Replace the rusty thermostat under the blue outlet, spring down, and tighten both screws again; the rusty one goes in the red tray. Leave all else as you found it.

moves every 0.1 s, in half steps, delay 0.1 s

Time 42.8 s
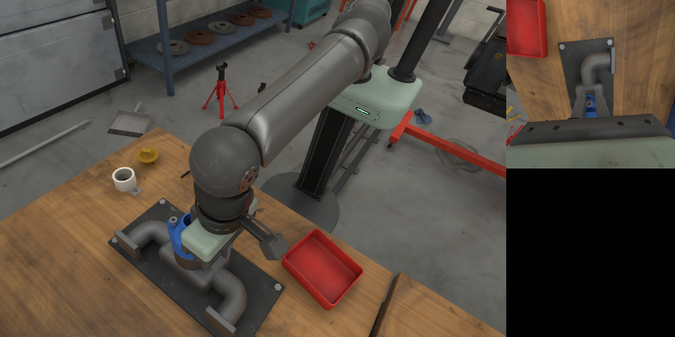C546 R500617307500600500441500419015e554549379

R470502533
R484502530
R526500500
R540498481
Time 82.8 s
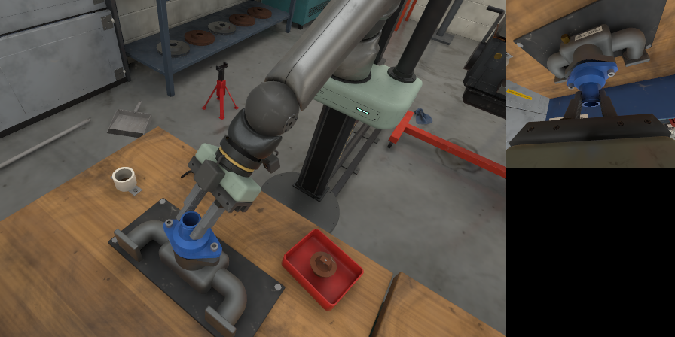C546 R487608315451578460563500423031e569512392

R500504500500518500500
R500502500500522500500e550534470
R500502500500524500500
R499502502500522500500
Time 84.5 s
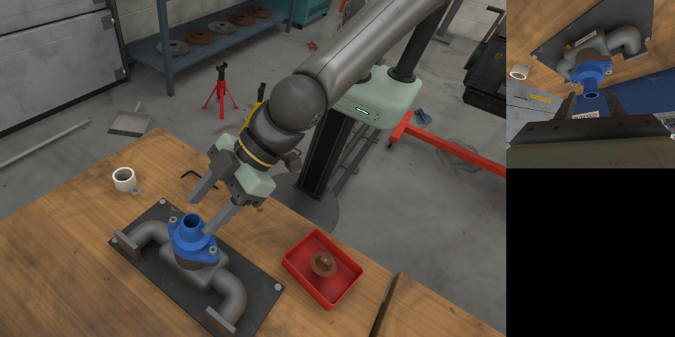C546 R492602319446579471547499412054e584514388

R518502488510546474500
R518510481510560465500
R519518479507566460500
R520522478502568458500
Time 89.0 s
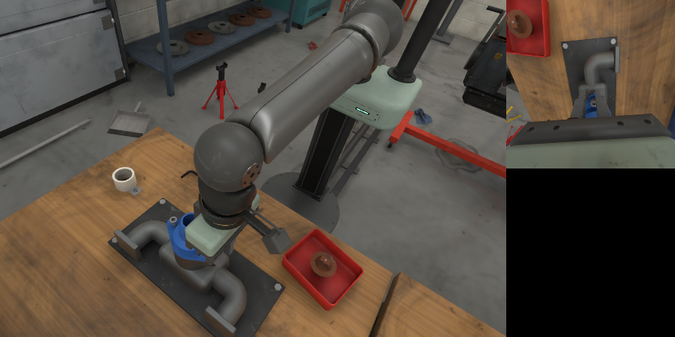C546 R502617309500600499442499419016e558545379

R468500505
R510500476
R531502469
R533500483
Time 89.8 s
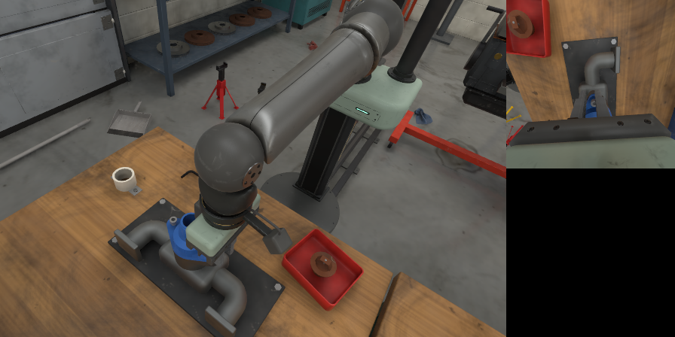C546 R502617309500600499442500419016e558545379

R464500505
R506500479
R531500469
R533500481
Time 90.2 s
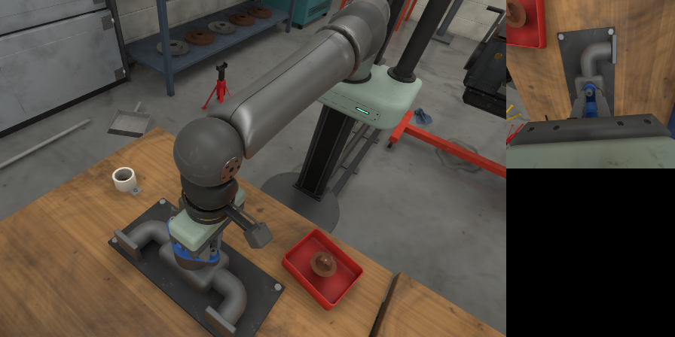C546 R497617310500600501441501419017e553549380

R520500504e540472492
R492500525
R468498526
R459500516
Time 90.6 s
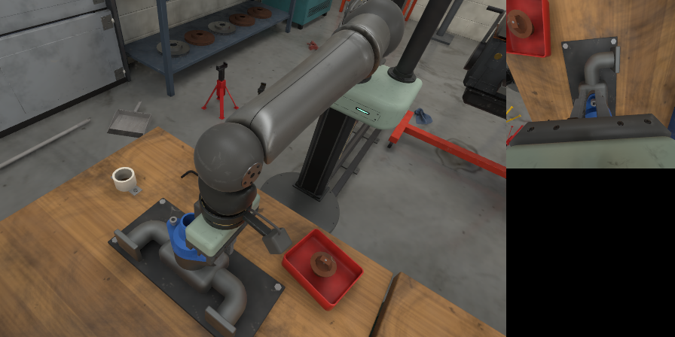C546 R502617309500600499442499419016e558546379

R464500505
R506498479
R531500469
R533500481
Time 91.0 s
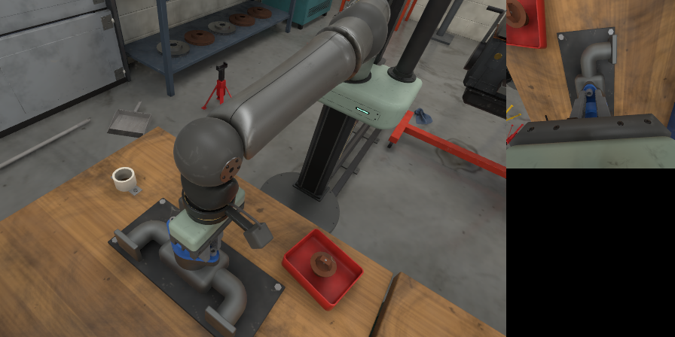C546 R497617310500600501441501419017e553549380

R521500502
R493500523
R470500527
R461500517
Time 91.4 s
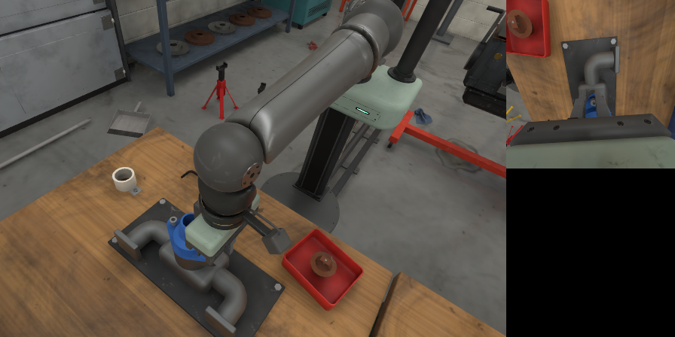C546 R502617309500600499442499419016e558545379

R466500504
R507500477
R531502469
R533500481
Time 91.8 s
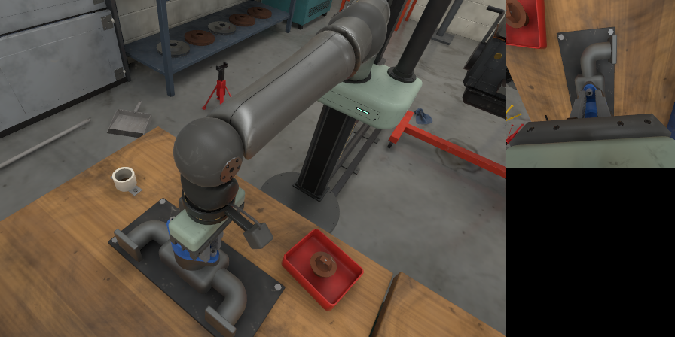C546 R497617310500600501441501419017e553550380

R520500504
R492500525
R470498527
R459500516
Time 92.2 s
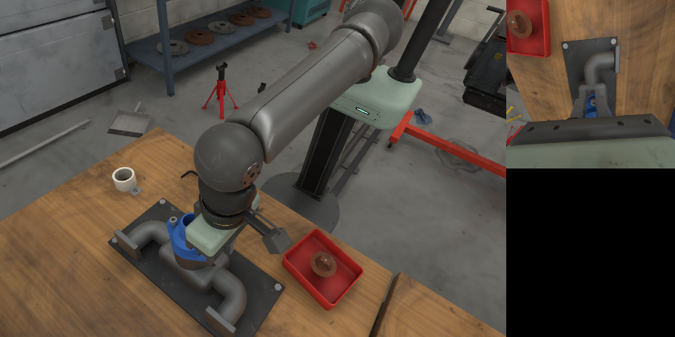C546 R502617309500600499442499419016e558545379

R462500504
R506500479
R531500469
R533500483
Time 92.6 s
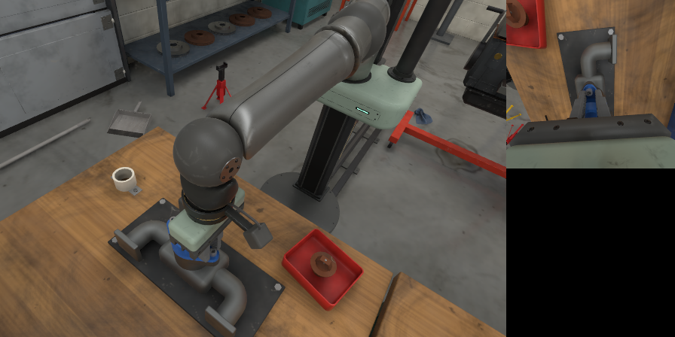C546 R497617310500600501441501419017e553549380

R519500505
R491498522e520476499
R468498526
R459500516
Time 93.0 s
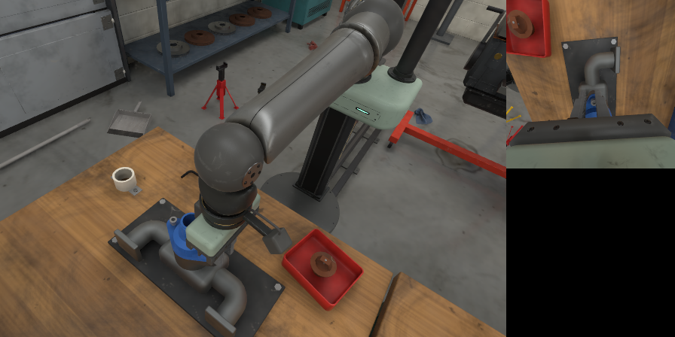C546 R502617309500600499442499419016e558546379

R468500505
R509500478
R531500469
R531502476
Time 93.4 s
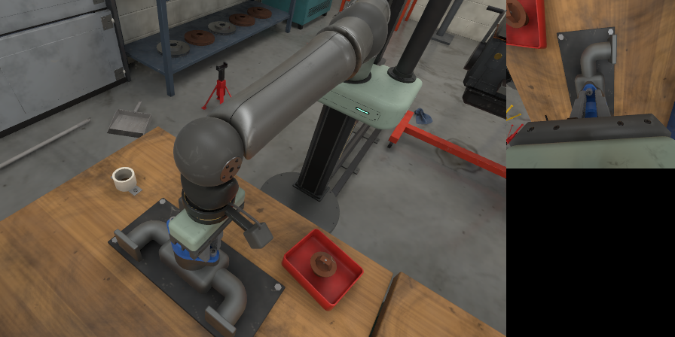C546 R497617310500600500441501419017e553549380

R519502490
R507502503
hold
hold
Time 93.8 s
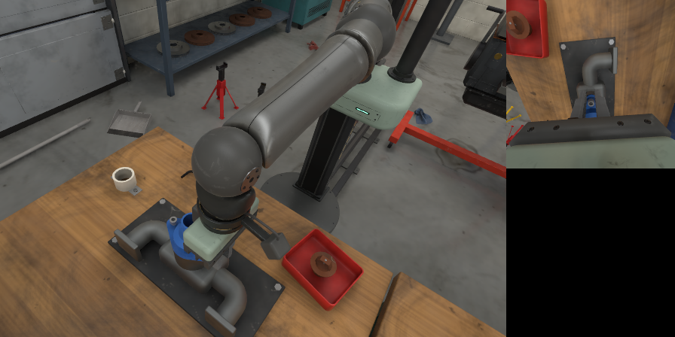C546 R501617307500600500441500419015e556548379

hold
R500482500
R495462502
R482444512
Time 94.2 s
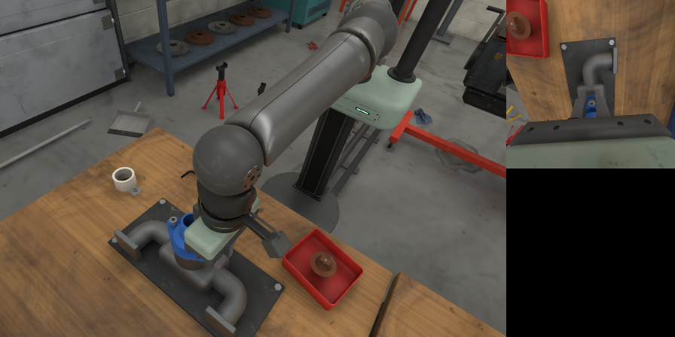C546 R502616307500600500441500419015e557547379

R467434524
R449436536
R435454545
R428484551
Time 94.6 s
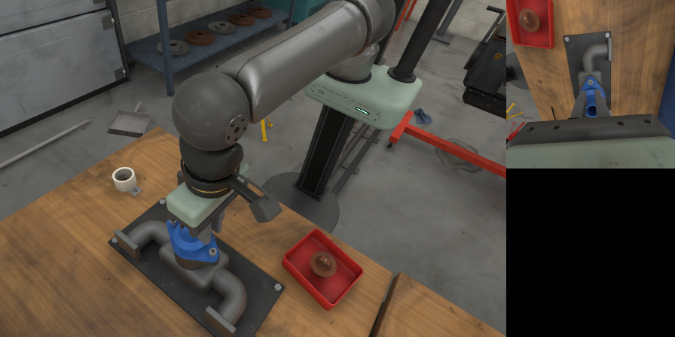C546 R495602312500600500441500419015e552541382

R428512551
R437540544
R450560534
R472558521e491524494
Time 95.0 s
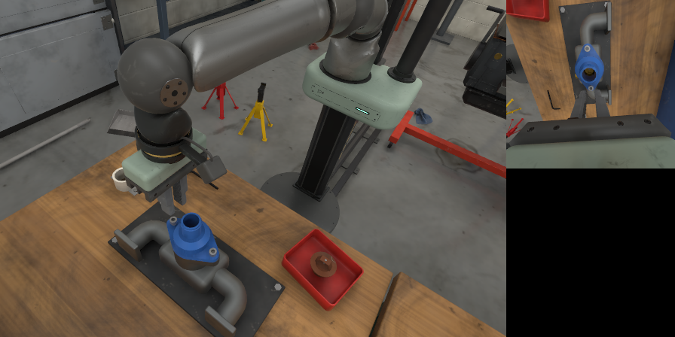C546 R480604323500600500441500419015e545541386

R487548510
R497538501
R498530499
R500516500
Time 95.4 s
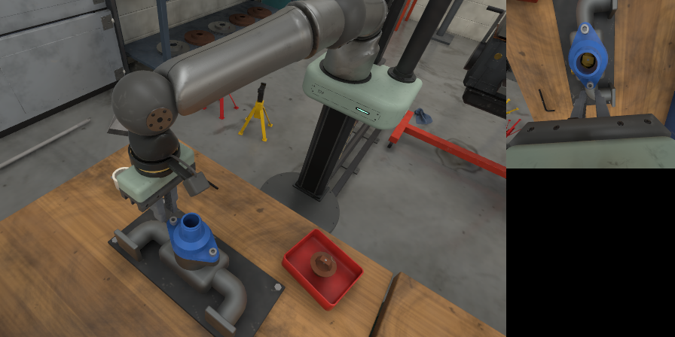C546 R476615326500600500441500419015e543545385

hold
hold
hold
R496500494
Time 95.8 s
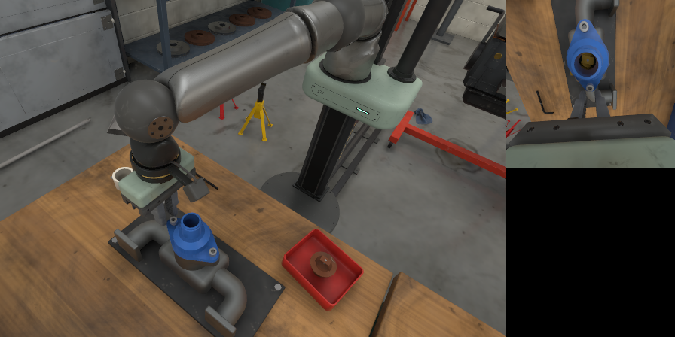C546 R476617326500600500441500419015e544546385

R496500488
R514500480
R535500477
R541498484
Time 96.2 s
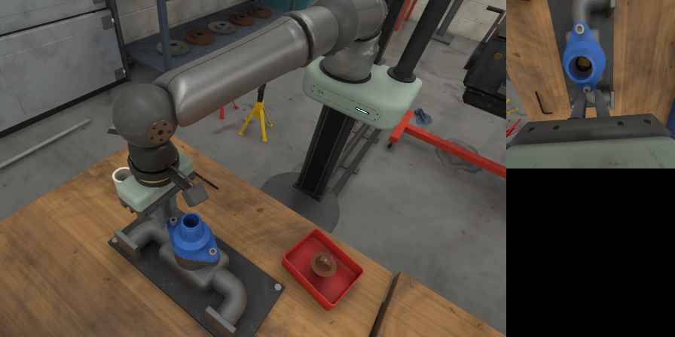C546 R476617325499600501441500419016e542548385

R534498496
R493500523
R471500529
R467500519
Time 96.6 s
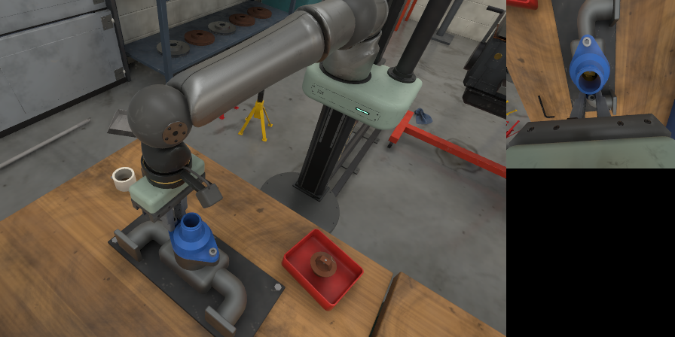C546 R479617324499600499442499419017e547544384

R480502496
R510502476
R533500472
R541498484
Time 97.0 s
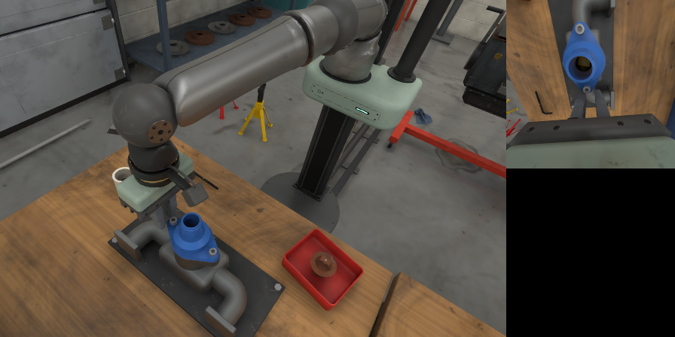C546 R476617325499600501441500419016e542548385

R534498496
R493502523
R470500531
R467500519
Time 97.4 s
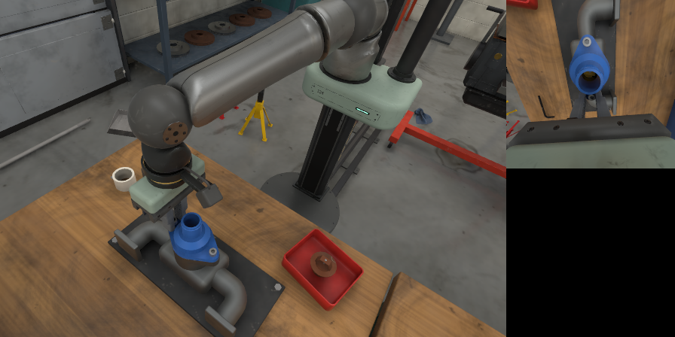C546 R479617324499600499442499419017e547544384

R479500498
R510500476
R533500472
R540500486
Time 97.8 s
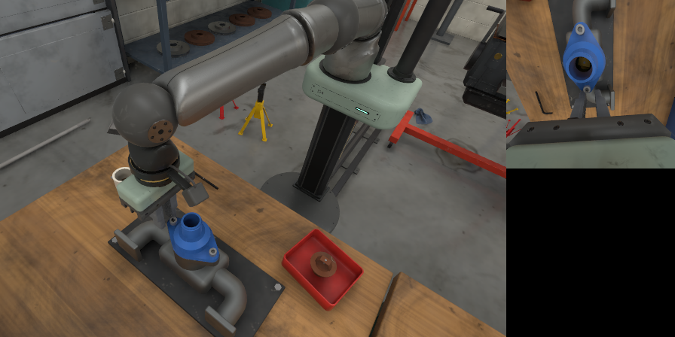C546 R476617325499600501441500419016e542548386

R531500497
R490500524e512484498
R470500531
R469500518
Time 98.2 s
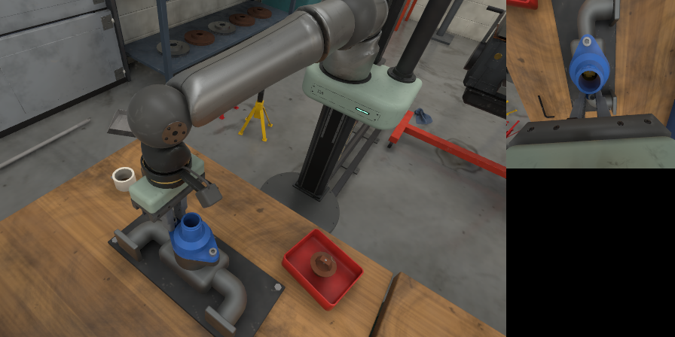C546 R479617324499600499442499419017e547544384

R479500498
R507502477
R530502473
R540500486
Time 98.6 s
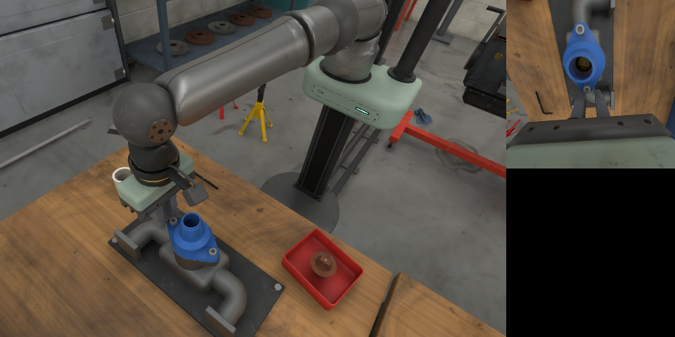C546 R476617325499600501441500419016e542548385

R532500495
R493500523
R470500531
R467500519
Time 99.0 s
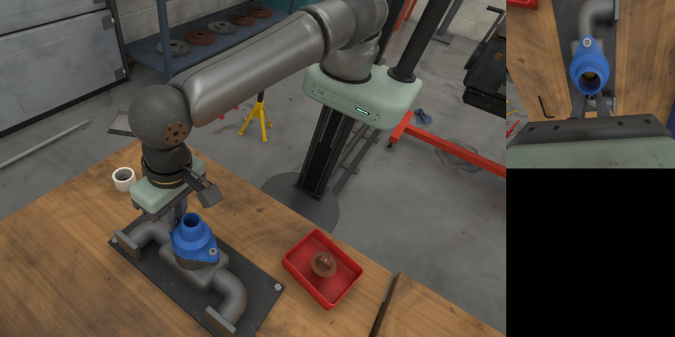C546 R479617324499600499442499419017e547544384

R479500498
R510502476
R530502473
R539500483
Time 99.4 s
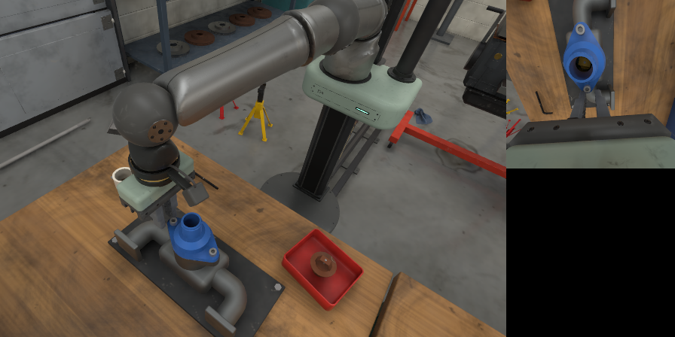C546 R476617325499600501441500419016e542548385

R531500497
R492500525
R470500531
R467500519
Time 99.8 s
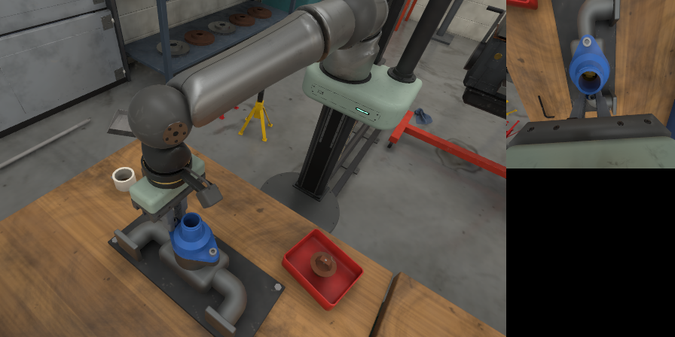C546 R479617324499600499442499419017e547544384

R480500496
R510500476
R532502474
R540500486
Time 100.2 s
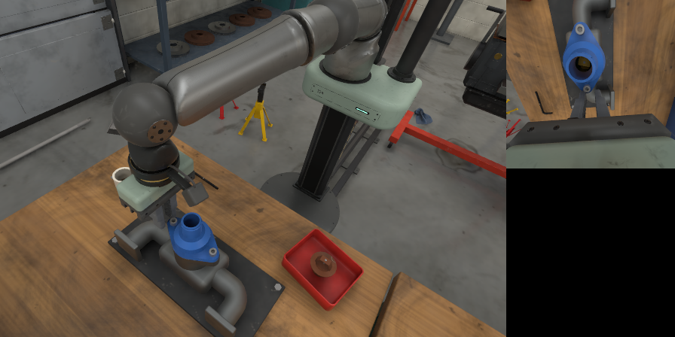C546 R476617325499600501441500419016e542548386

R534500496
R490500524
R470500531
R467500519
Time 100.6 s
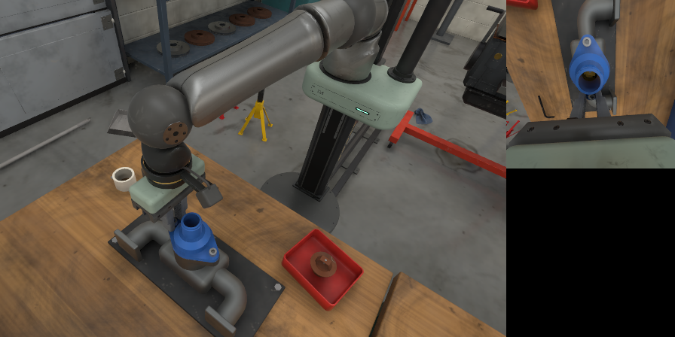C546 R479617324499600499442499419017e547544384

R479500498
R508500475
R532500474
R540500486e537486482
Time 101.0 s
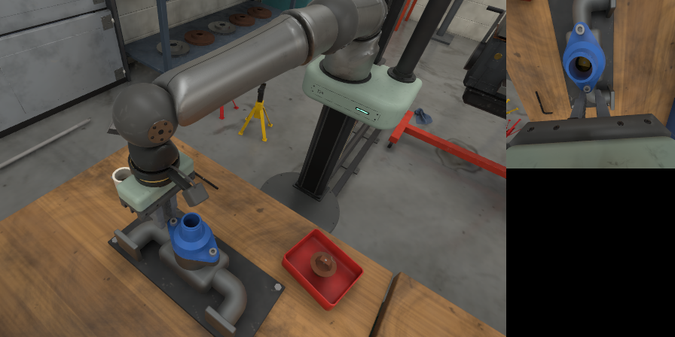C546 R476617325499600501441500419016e542548386

R534500496e539474488
R491500522
R470500531
R467500519
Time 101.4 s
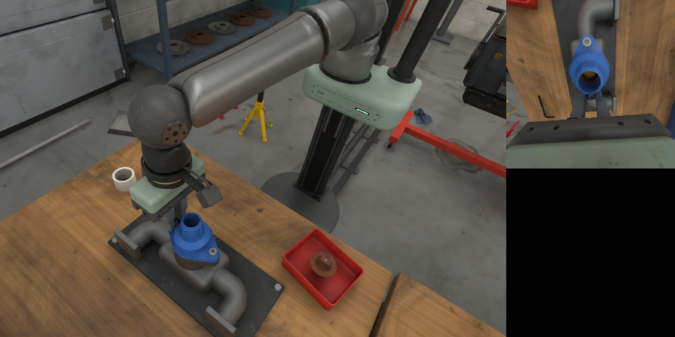C546 R479617324499600499442499419017e547544384

R479500498
R509500478
R532500474
R538500485
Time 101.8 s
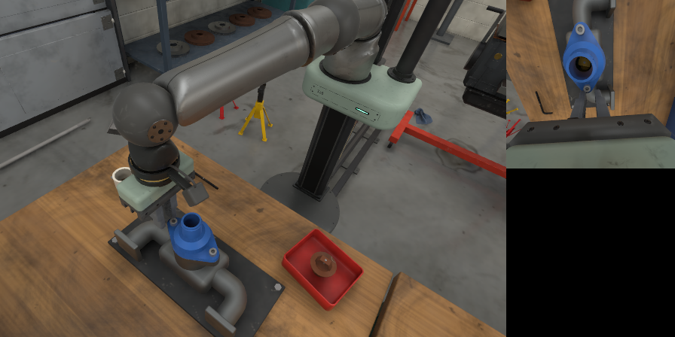C546 R476617325499600501441500419016e542548385

R529500497
R492500525
R470500531
R467500519
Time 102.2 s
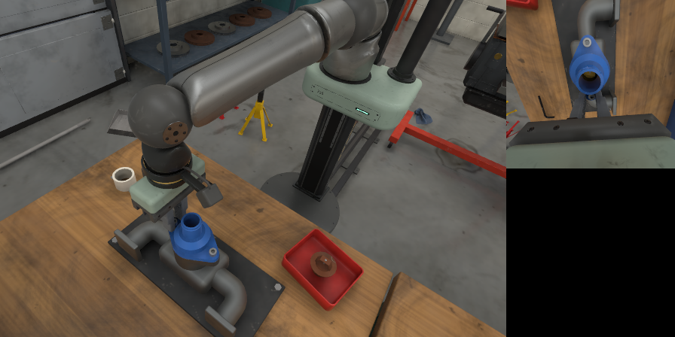C546 R479617324499600499442499419017e547544384

R479500498
R510502476
R530502473
R541500484
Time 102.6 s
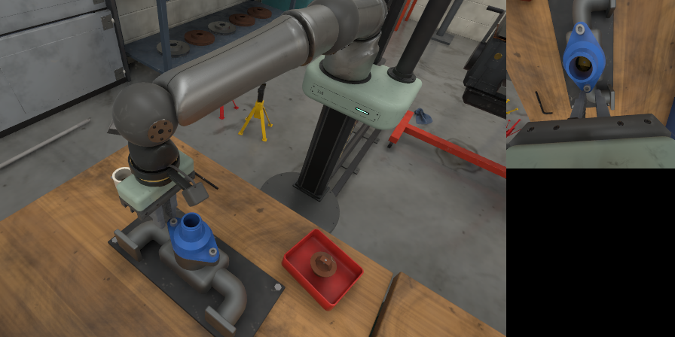C546 R476617325499600501441500419016e542548385

R534500496
R493500523
R470500531
R471500525
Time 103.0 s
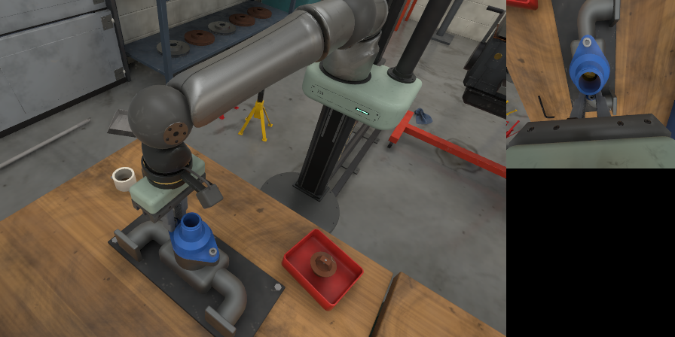C546 R479617324499600499442499419017e547544384

R481500510
hold
hold
hold
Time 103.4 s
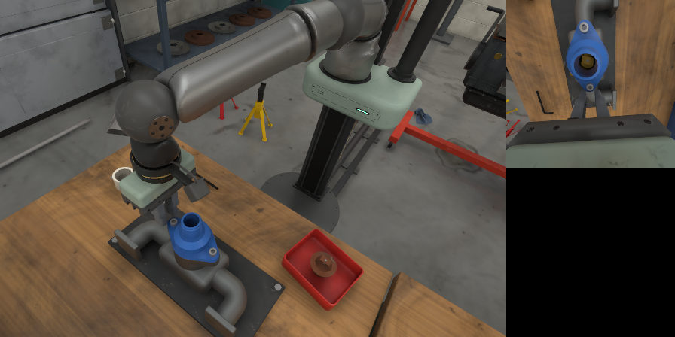C546 R476617326500600500441500419015e543545385

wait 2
R500490500
R499480504499500497500
R499482519496500494500
R500492539492500488511e510460508
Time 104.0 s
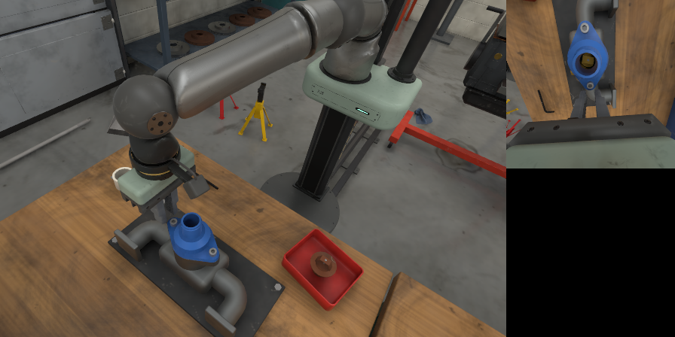C546 R476615326501600500441500419015e543544386

R504502560487500480500
R505514579482502474500
R504520588479502470500
R506522588478500470500
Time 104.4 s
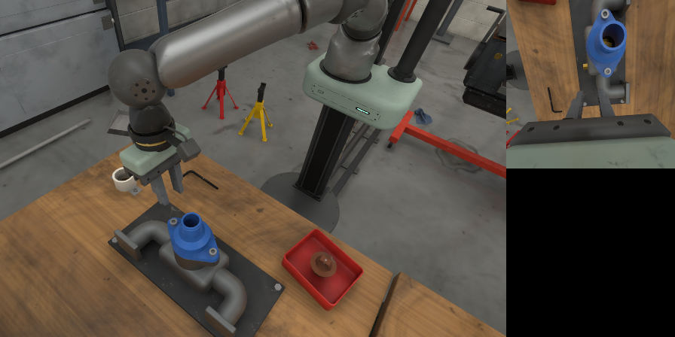C546 R476615339514598490441500419026e543534390

R504526588478500470500
R504528588478500468500
R507532585478500468500
R507534585478502468500e442516544
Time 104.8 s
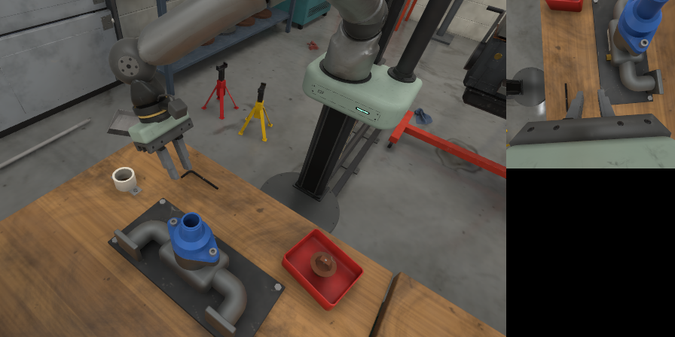C546 R478621359536589473441500420026e533527401

R508536576481502473500
R509538564484500476500
R509534542488500482500
R506528522494500489500
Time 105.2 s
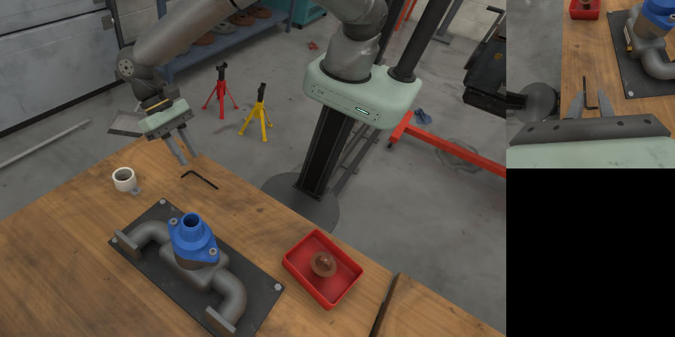C546 R480629375553575460440500420026e521531410

R504516506
R502504501
hold
R500500500
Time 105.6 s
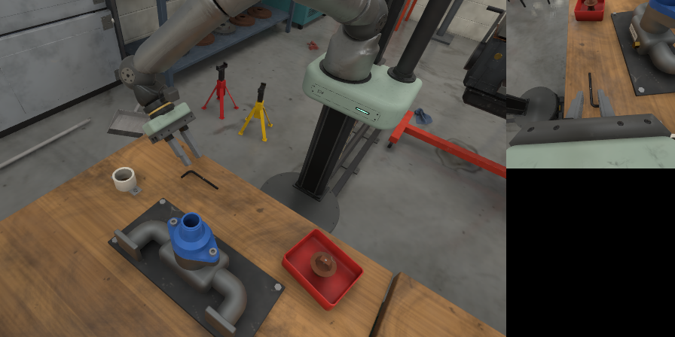C546 R481633378557571457440500420026e518534412

R501504498
R506518496
R512532492
R517538490
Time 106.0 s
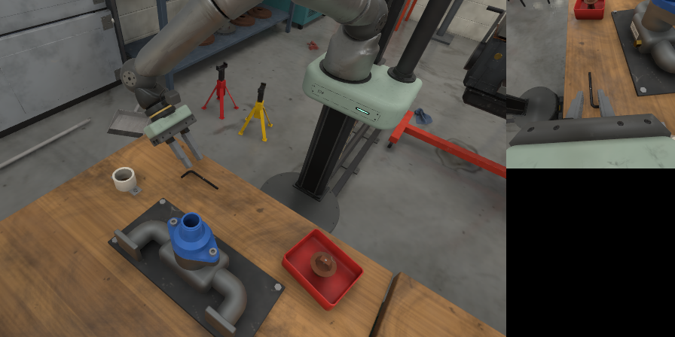C546 R482635377557571458440500420026e518535411

R517536490
R511530494
R503522497
hold
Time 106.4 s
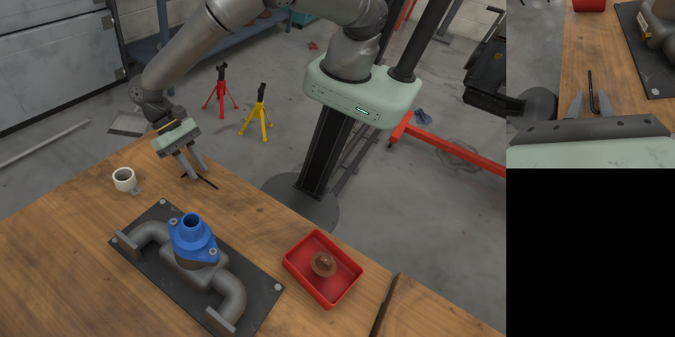C546 R485643375557571458440500420026e517539410

hold
R500502500500500500474
hold
hold
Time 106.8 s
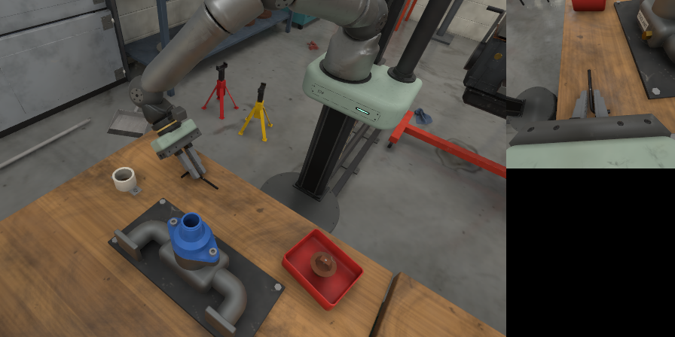C546 R485643375557571457440500420006e517540410

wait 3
R500490500
R500476500500498500500
R499468497504486506500
R500470496507472514500
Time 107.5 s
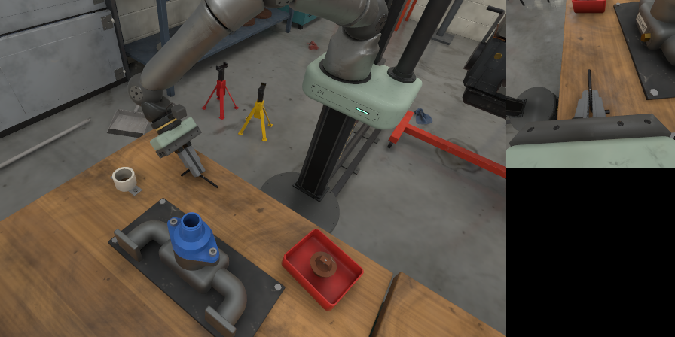C546 R485641375557571458440500420006e518538410

R499464487512456524500e543482463
R495454481513442533500e556478456
R492450476511434539500
R489452474507430542500
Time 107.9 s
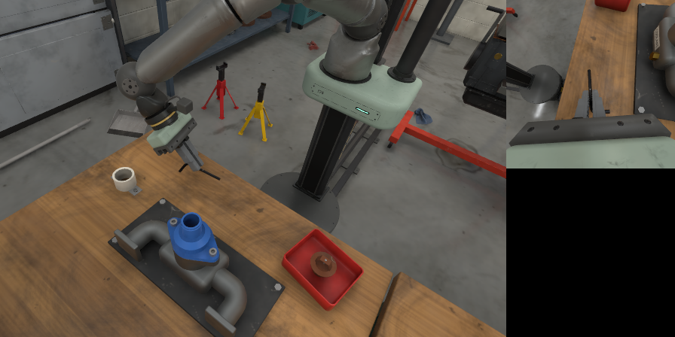C546 R484632373553583481469499405006e526534403

R488452471502428544500
R487456467495426545500
R486458464489426543500
R488458461484428541500
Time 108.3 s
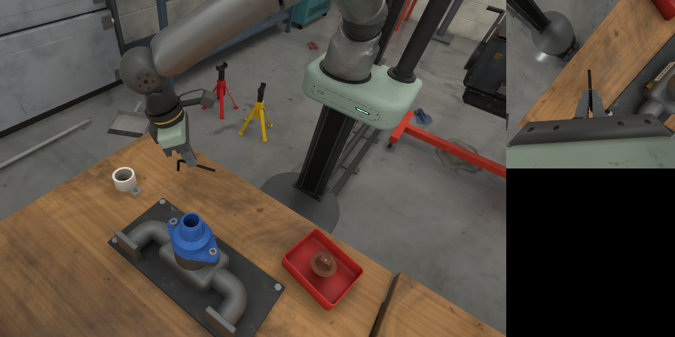C546 R481622367526597505524499403006e540525397

R489460457476428538500e551440514
R490460455472428534500e535440527
R489460451467428528500e511442543
R493460448464428525500
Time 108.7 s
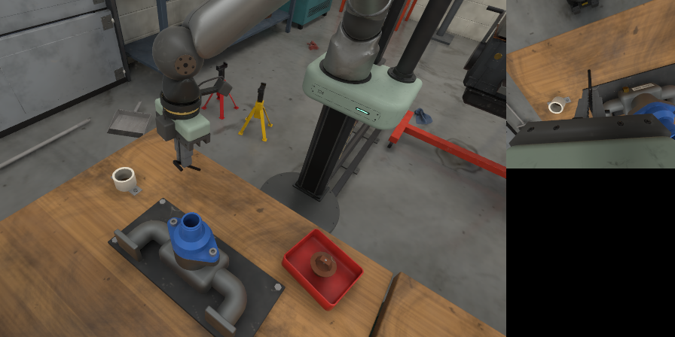C546 R479613357495600494572499430006e551512400

R496460445460428519500
R501460442458428514500
R502460441457428506500
R505462438456428502500
